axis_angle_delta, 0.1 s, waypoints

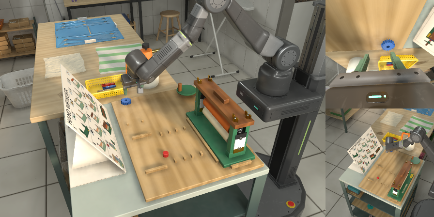R 690 -173 88, 4 -49 -87, 100 9 0, 61. Base. Camera 873 911 741, -24 -79 -57, -95 30 -2

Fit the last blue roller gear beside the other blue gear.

position: 3.2 -1.5 -2.0; rotation: -0.99 -0.12 0.07 9.7; gripper: 6.4
base: 0.0 0.0 0.0
